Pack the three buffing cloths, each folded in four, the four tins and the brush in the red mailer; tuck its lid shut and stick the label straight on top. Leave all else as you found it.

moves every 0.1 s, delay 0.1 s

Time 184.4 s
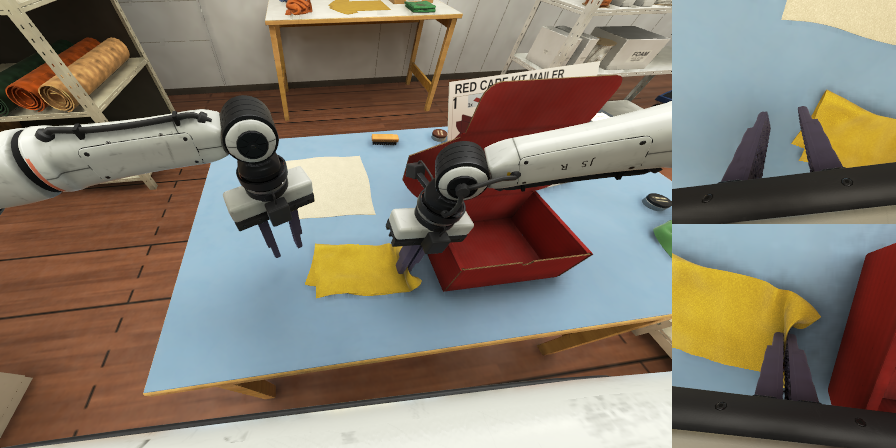C552 R534618311491600499599509514003e605520290 L475608314502600501585498552037e405538286 E494552

R500501500500500502500 L522512486500488499500e514504506
R500501500500500502500 L518510488500490500500
R501501500500500502510 L515509490500493500500
R501501500500500501507 L508510494500496499500
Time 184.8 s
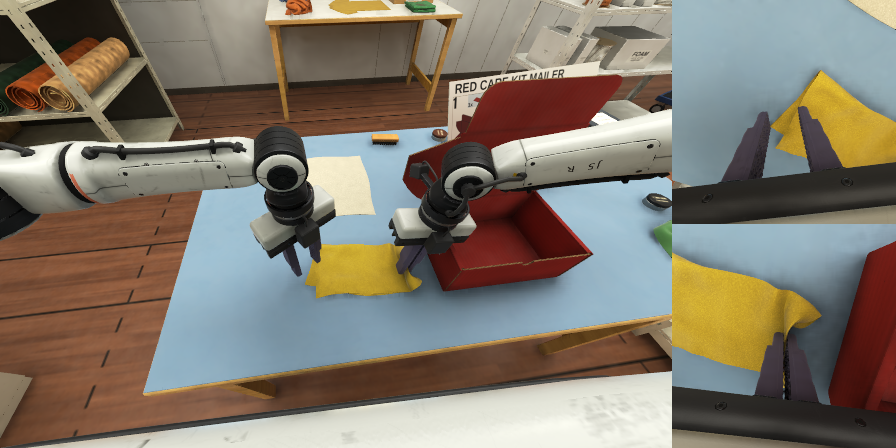C552 R534619311488599498598512514003e607520289 L484613308502600502575498566037e411540289 E494552

R502501500500500500513 L503512498
L500511500
R502500501 L500509500
L500507501
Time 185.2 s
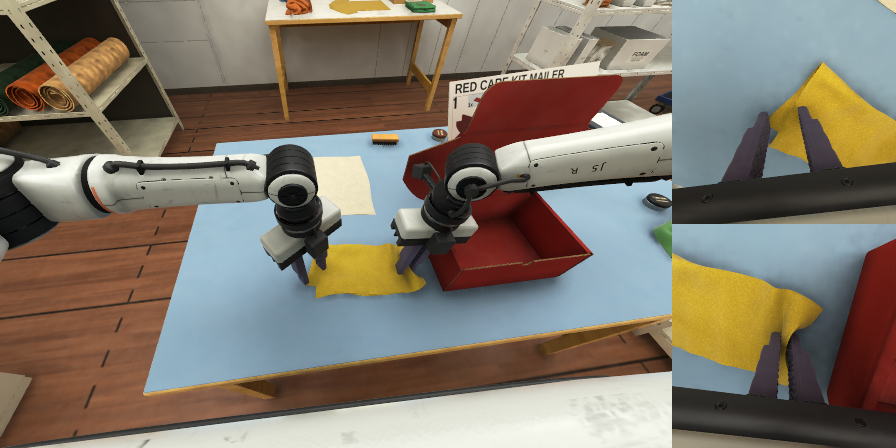C552 R535619311488599499598512514015e608521288 L486617307502600502574497568037e411543288 E494552

R501500500 L500505501
L500503500
L500502500500499500500
L499502501500496500500
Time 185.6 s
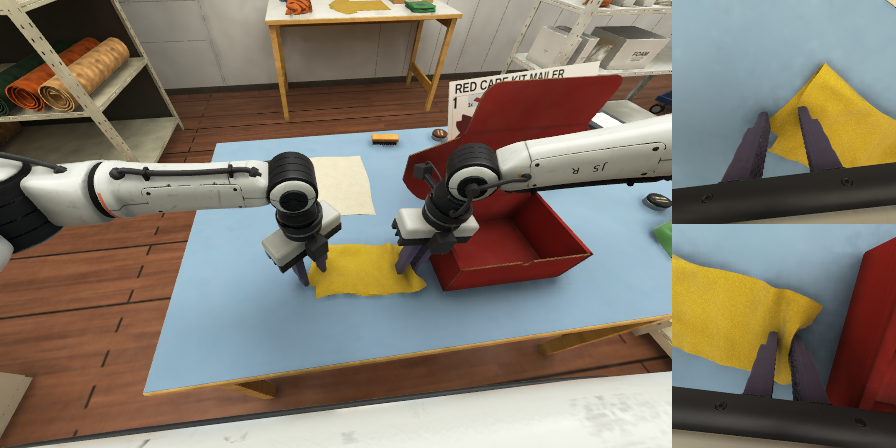C552 R535619311488599499598512514016e608521288 L485619307503600502574497568037e411544288 E494552

L499502501500492500503
L499502502500490500500
L499502502500490500505
L499502502500491501500
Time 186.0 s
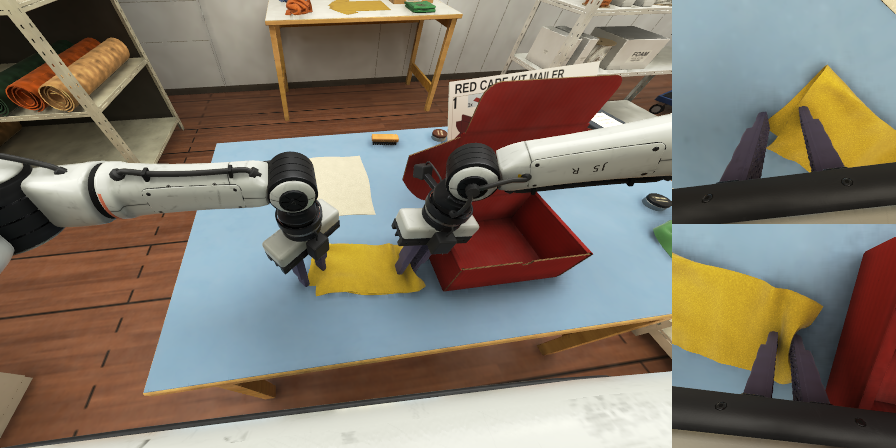C552 R535619311488599499598512514016e608521288 L485619308502600502565497576041e411544288 E494552

L499502502500491501500
L499502502500491500500
L498502502500492500504
L498502503500492500500
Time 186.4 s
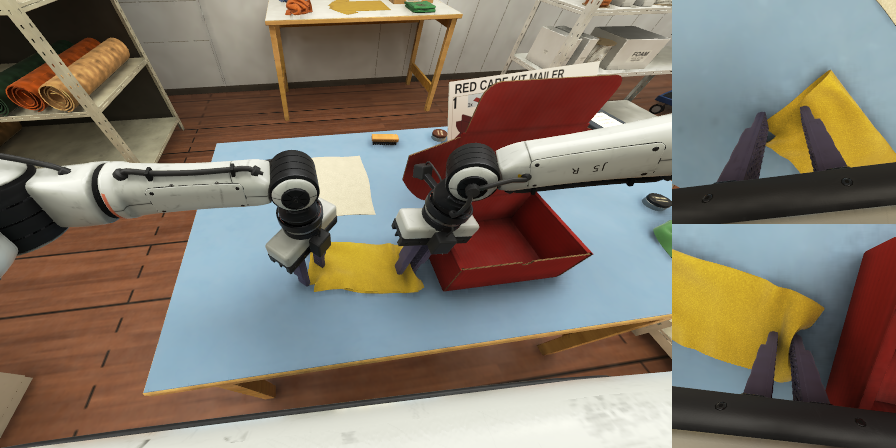C552 R535619311488599499598512514016e608521288 L485619309502600502555497584045e411545288 E494552

L498502503500492500503
L499502503500493500500
L499502502500493500503
L499502502500493500500
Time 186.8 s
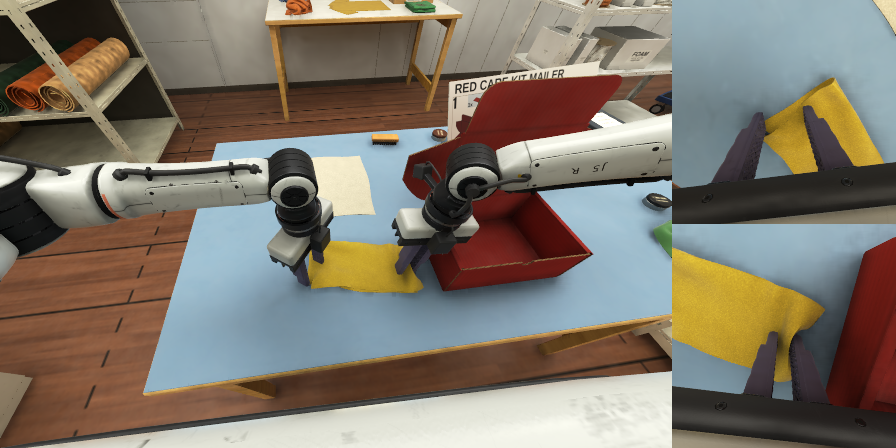C552 R535619311488599499598512514016e608521288 L485619310501600502546497589051e411545288 E494552

L498502502500493500503e501496501
L498502503500494500500
L498502502500494501503
L498502502500494501500
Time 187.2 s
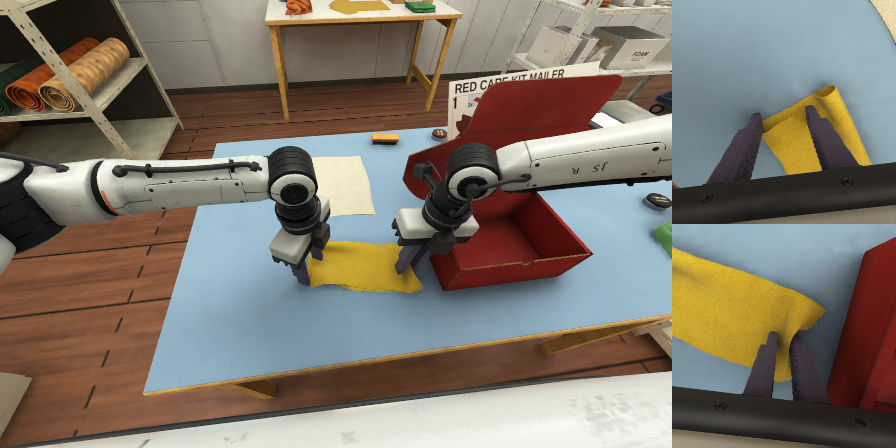C552 R535619311488599499598512514016e608521288 L484619311501600502537498593057e412544289 E494552

L499502502500495500503
L499502502500495500500
L499502502500495500500
L499502502
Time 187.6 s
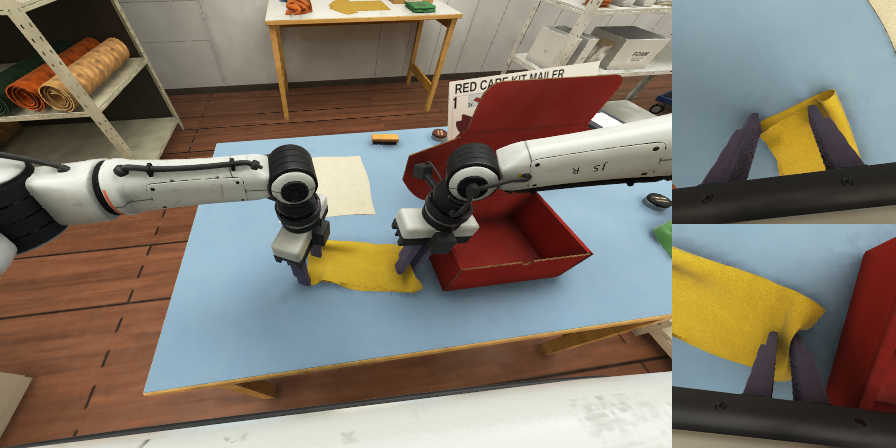C552 R535619311488599499598512514016e608521288 L484619311501600502530498595060e412544289 E494552

R500500500500500500497
R500500500500500500509
hold
hold
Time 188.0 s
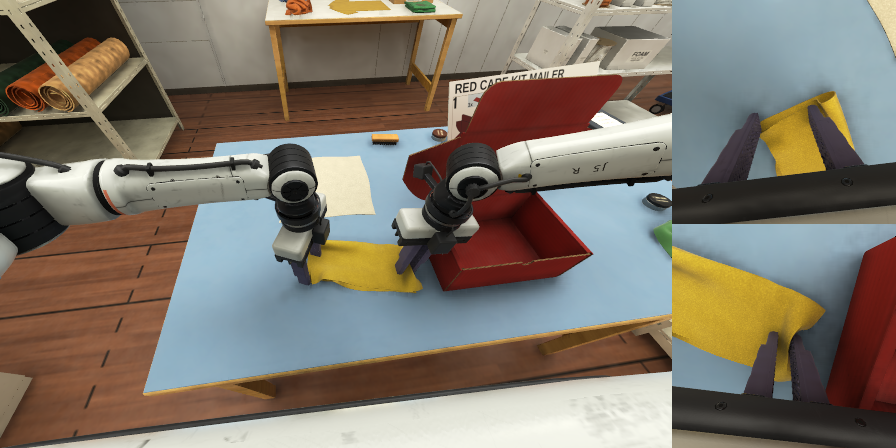C552 R535619311488599499598512514014e608521288 L484619312501600502528498596060e412544288 E494552

hold
hold
hold
R500501500500500498500
R499501500500500496496
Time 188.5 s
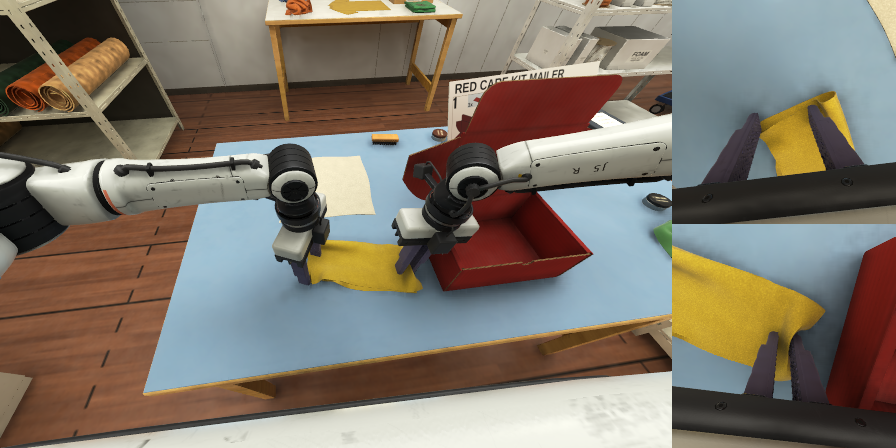C552 R535619311489599499598511514016e607520289 L484619312501600502528498596060e411544288 E494552

R498501500500500496500
R498502500501500496492
R498502500501500497492
R497501500500500498492
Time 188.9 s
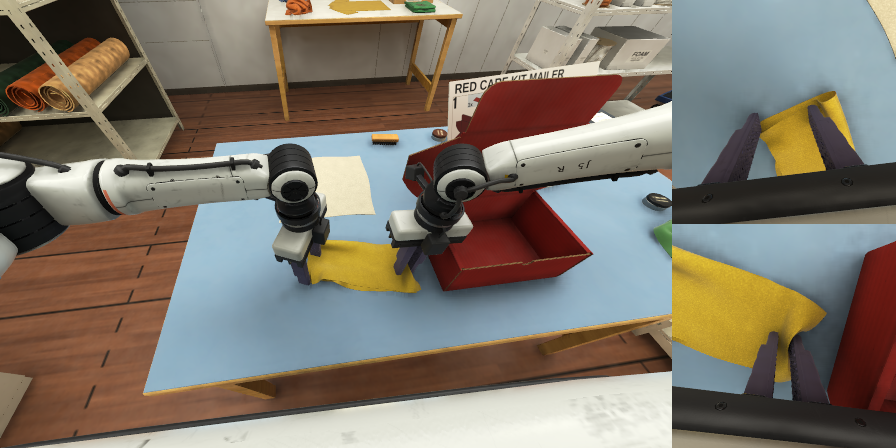C552 R534619311494600500599506514015e603519292 L484619312501600502528498596060e412544289 E494552

R497501500
R498501500500500499500
R499501500500500499495
hold
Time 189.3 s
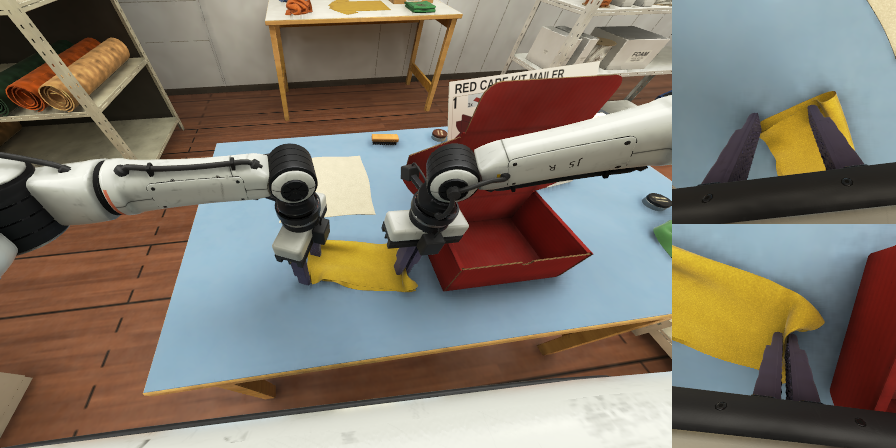C552 R534619311496600500599504514004e601519293 L484619312501600502528498596060e412544289 E494552

hold
hold
L500489502499506501500
L501478504498513501500
L503481506499516501500
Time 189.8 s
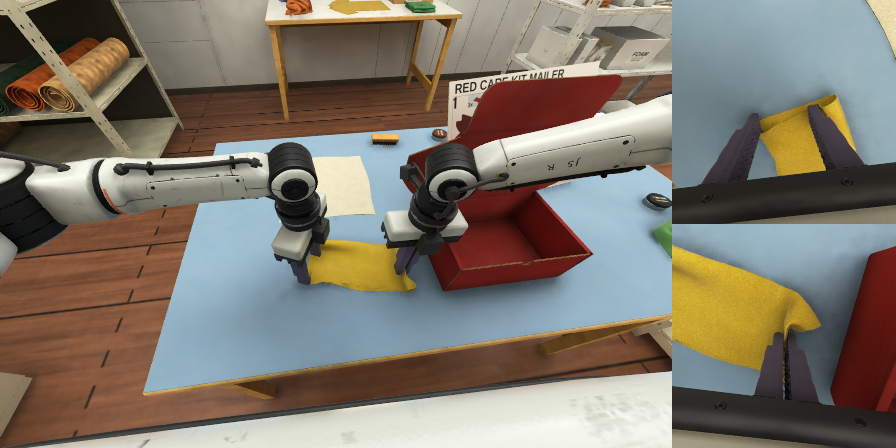C552 R534619311496600499599504514004e601519293 L484616312500600501534499594060e412542289 E494552

L504492507500516500500
L504499507500516500500
L504500507500517500500
L504500508500518500500
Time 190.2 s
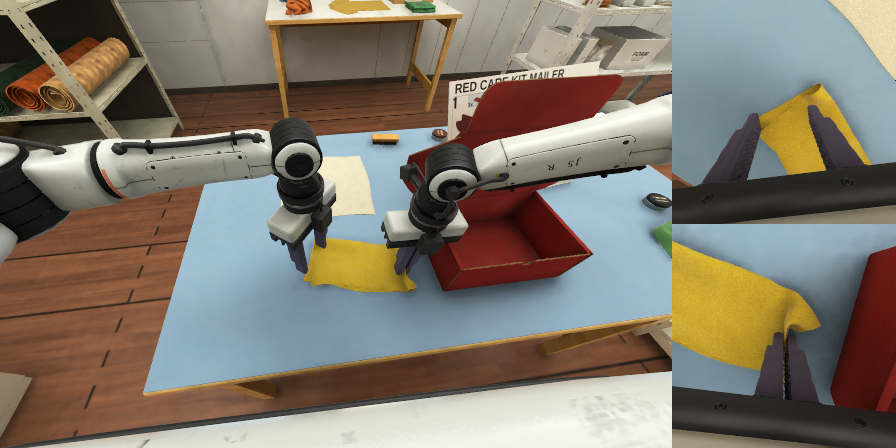C552 R534619311496600499599504514004e601519293 L485612315500600500557500582060e415541290 E494552

L504500508500518500500
L504500509500518500500
L504500509500518500500
L504500508500518500500
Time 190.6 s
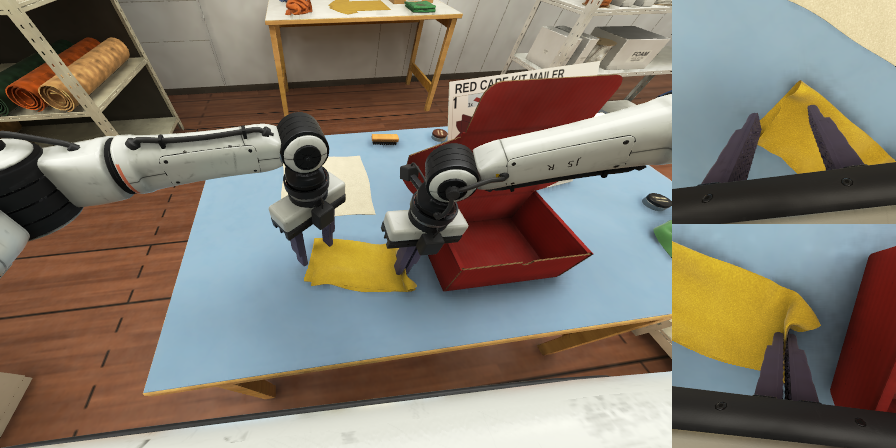C552 R534619311496600499599504514004e601519293 L487612319500600500577500564060e418541291 E494552

L504500508501518500500
L504500509501518500500e506495502
L504500509500518500500
L504500508500517500500
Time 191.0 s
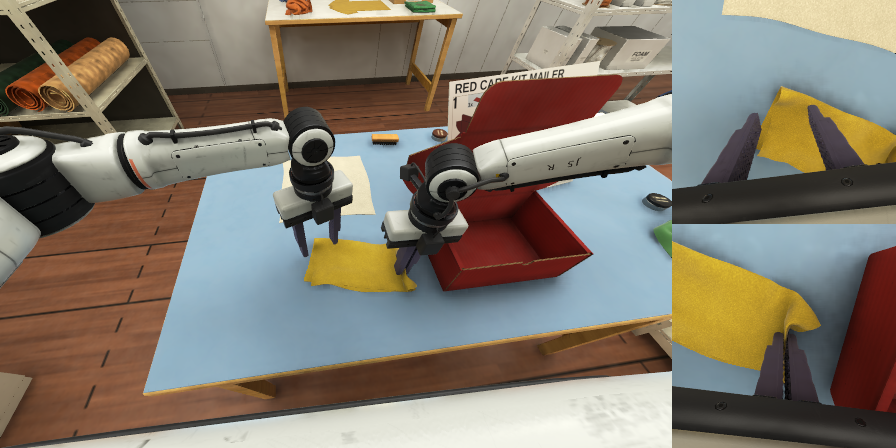C552 R534619311496600499599504514004e601519293 L489612322500600500592500540060e421539292 E494552

L505501507500516500500
L504501507500515500500
L503500507500514500500
L503500507500513500500
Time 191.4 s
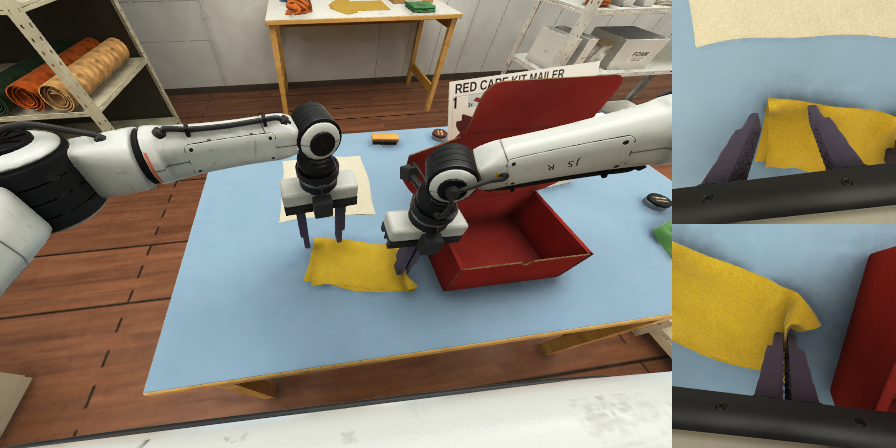C552 R533619311496600499599504514004e601519293 L490613326500600500599500517060e424540293 E494552

L503500506501511500500
L503500505501510500500
L502500505500509500500
L502500504500507500500
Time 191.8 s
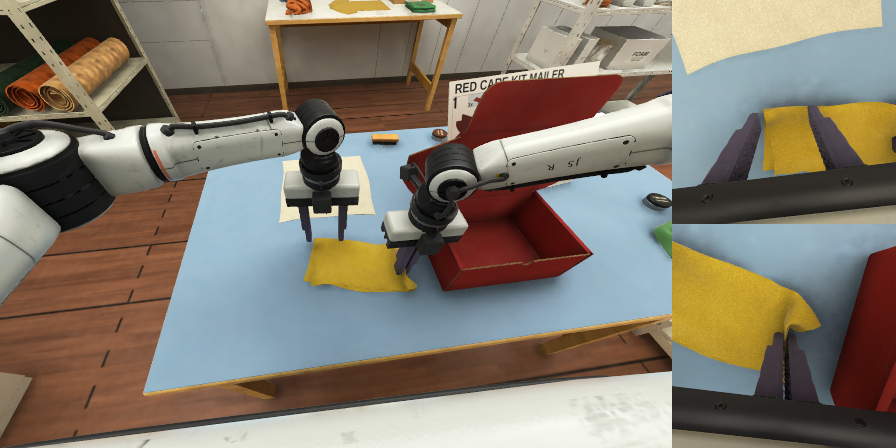C552 R534619311496600499599504514004e601519293 L492612328500600500600500500060e426540293 E494552

L502500503500505500500
L501501502500503500500
L500502501
L500506500
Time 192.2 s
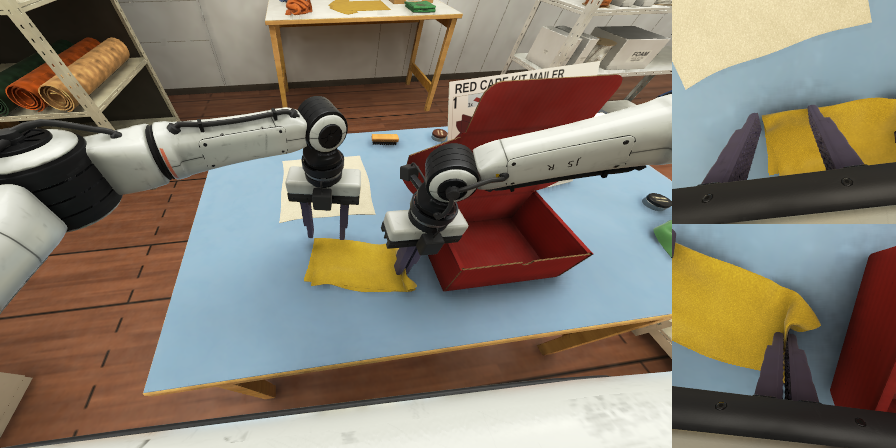C552 R533619311496600499599504514004e601519293 L492613329500600500600500493060e427540293 E494552

L500510500
L500512500
L500513500
L500511500
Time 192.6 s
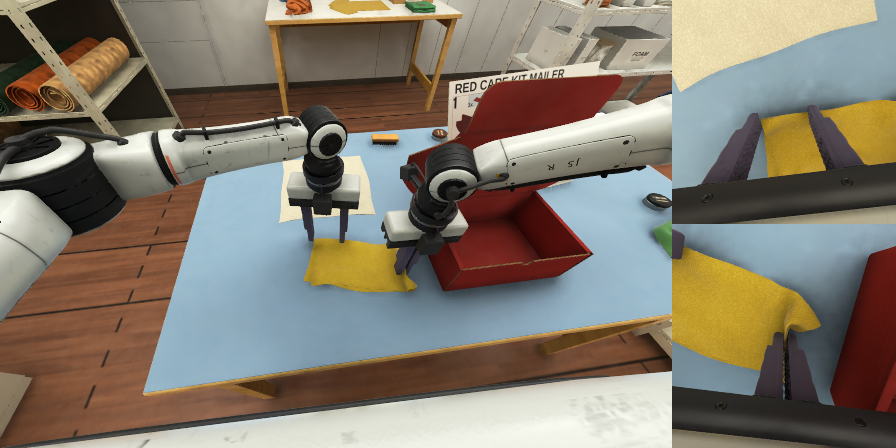C552 R533619311496600499599504514004e601519293 L492617329500600500600500493060e427542293 E494552

L500507500
hold
L500500500
L502495500
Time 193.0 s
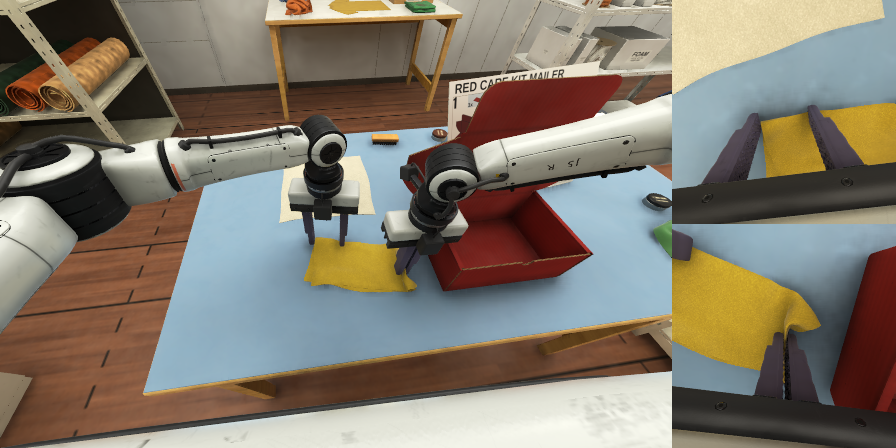C552 R534619311496600500599504514004e601519293 L492619329500600500600500493060e427543293 E494552

L505489500e504490502
L509485500
L511486499
L516492499
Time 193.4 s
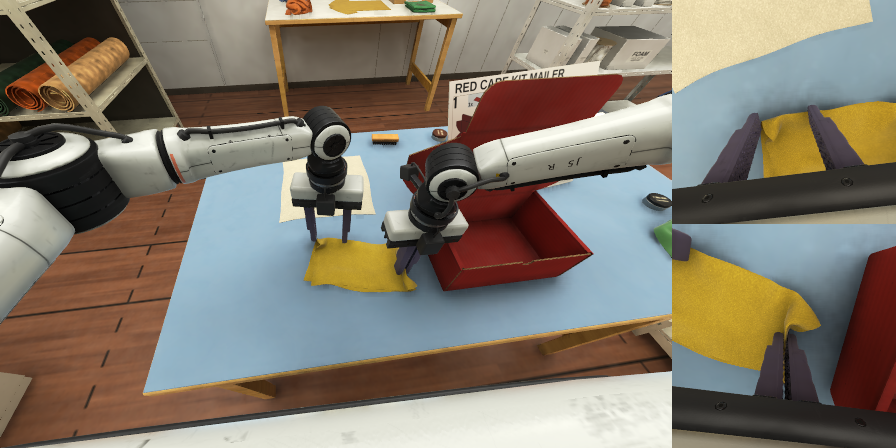C552 R533619311496600499599504514004e601519293 L495614329500600500600500493060e430539294 E494552

L519499498
L514505498
L505508499
L500511500
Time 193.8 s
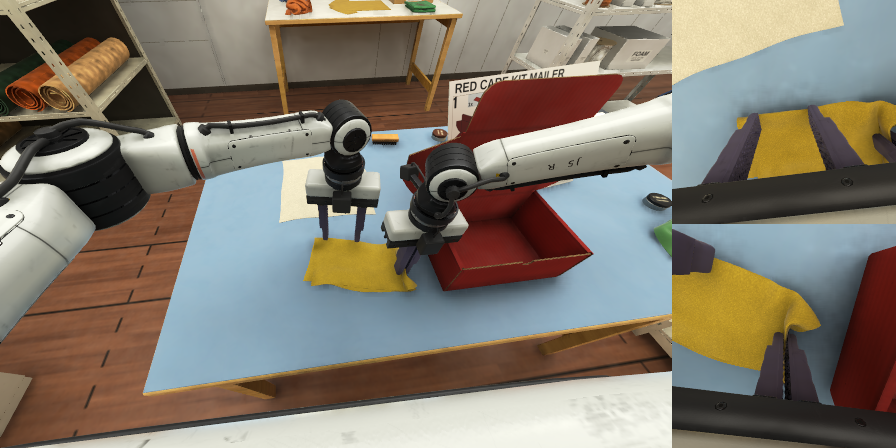C552 R533619311496600499599504514004e601519293 L501614328500600500600500493060e435540294 E494552

L500512500
L500510500
L500507500
L500504501
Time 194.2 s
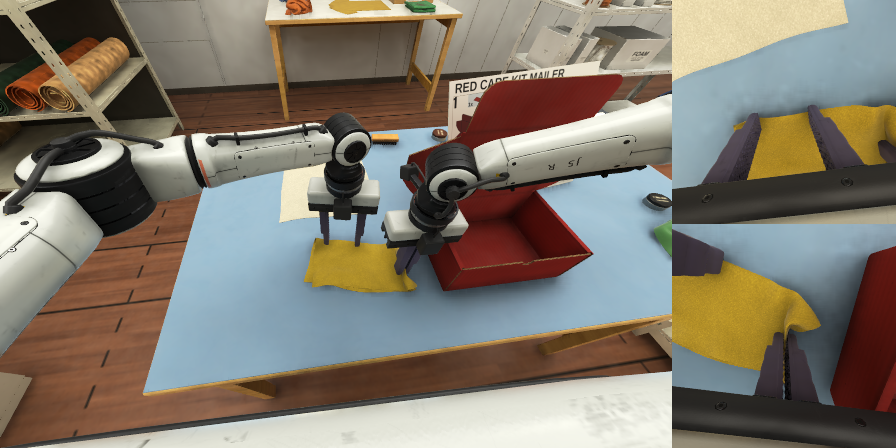C552 R533619311496600499599504514004e601519293 L501619328500600500600500493060e435543294 E494552

L500501501500500500497
L498496500500500500508
L496490500500501500507
L494483499
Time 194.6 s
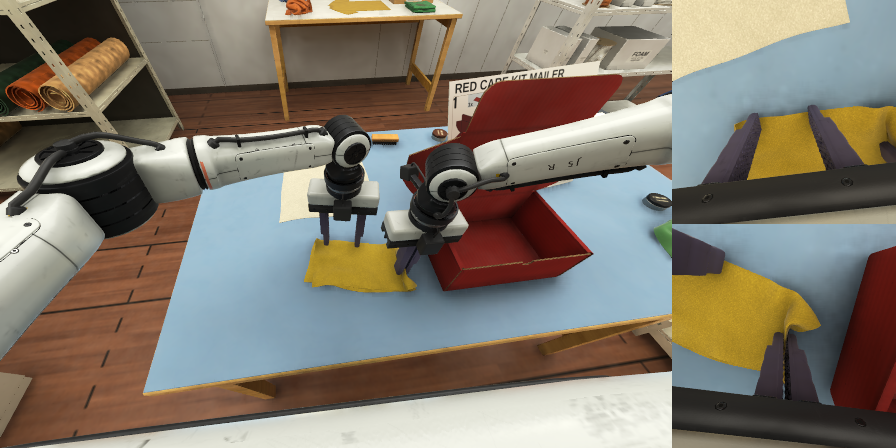C552 R533619311496600499599504514004e601519293 L501618328500600500600500493060e434542294 E494552

L493480499500500500506
L491481499
L489484499500499500497
L484486499e485490499
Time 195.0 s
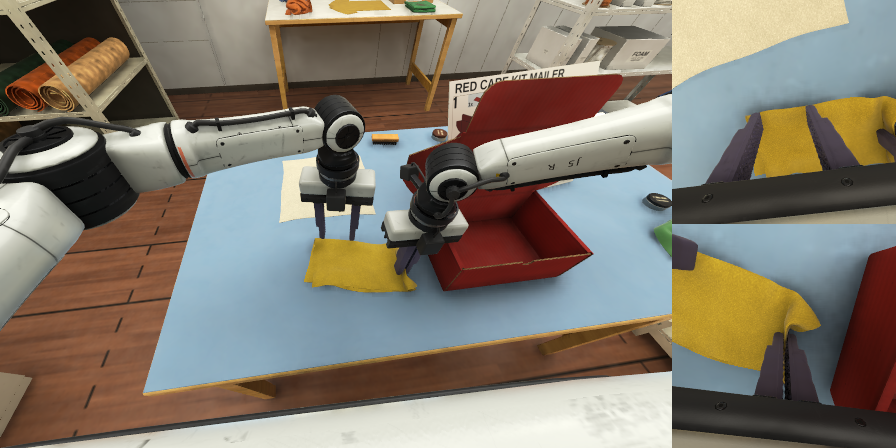C552 R533619311496600499599504514004e601519293 L497610328500600500600500493052e429538294 E494552

L479487500500498500500e481490498
L474487500499497500500e477493496
L469488500499496500495e472492494
L466488501500495500500e472494493
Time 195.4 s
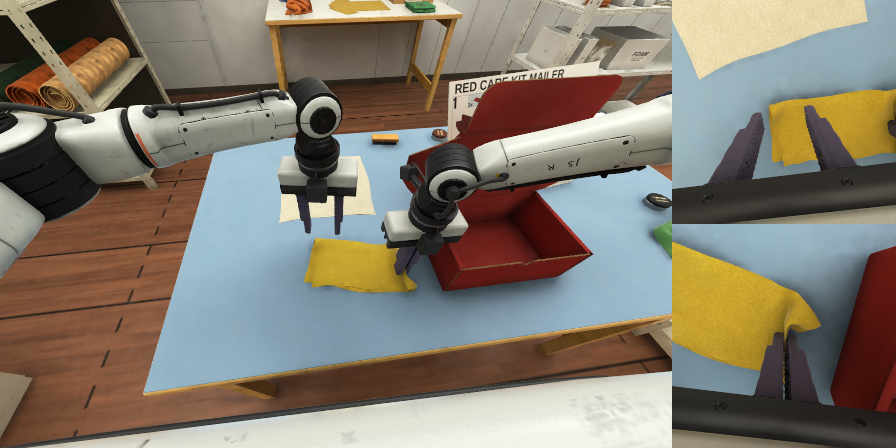C552 R533620311496600499599504514004e601519293 L487604328500600500600500496047e419535292 E494552

L463489501500495500497e470496491
L462489501499495500500e470494490
L462490501499495501500
L464490502500495501500
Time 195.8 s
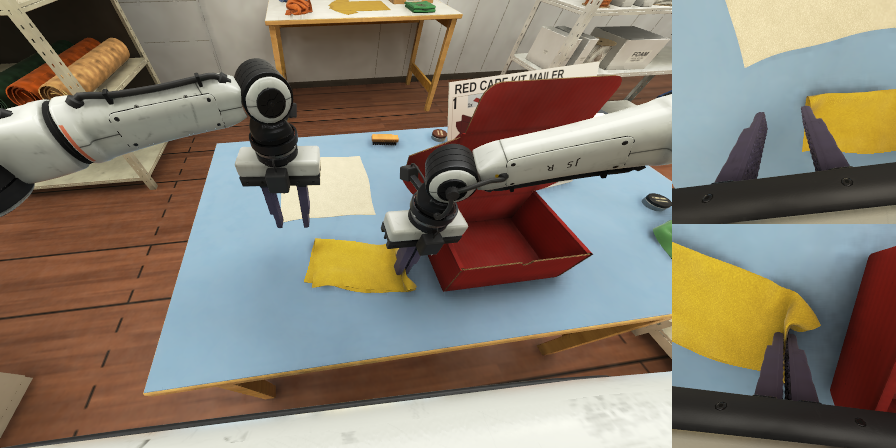C552 R534619311496600499599504514004e601519293 L471599328500600500600500504044e406532287 E494552

L467492501500495500495
L471493501499495500500
L475494501499496500497
L482496501
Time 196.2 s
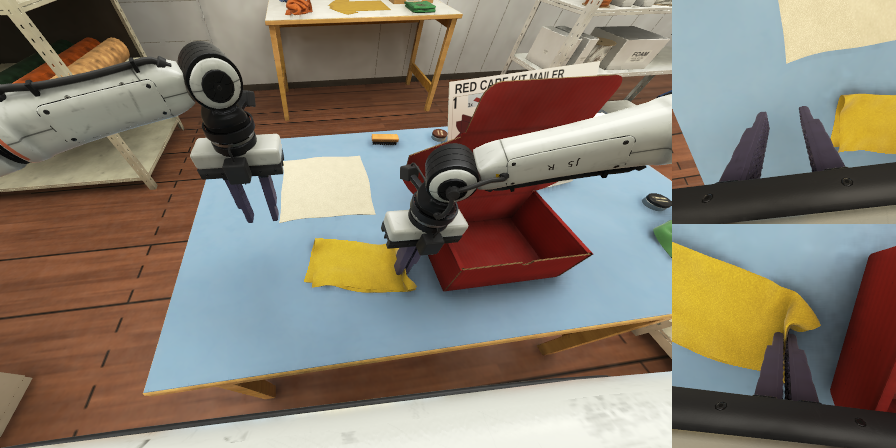C552 R534619311496600499599504514004e601519293 L457595328501600500599499512036e397531282 E494552

L489498501500498501500
L495499501
hold
hold
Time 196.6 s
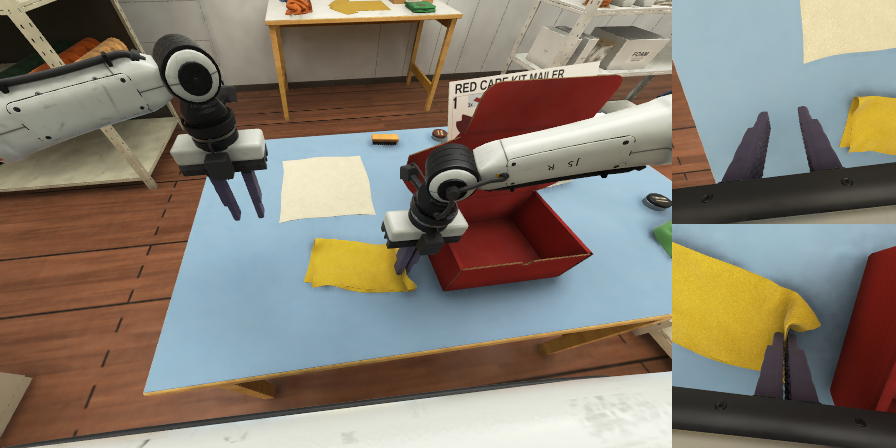C552 R533619311496600499599504514004e601519293 L453594329500600500599500514036e395531281 E494552

hold
R498494500500500499500
R495486500
R491476501500500498500
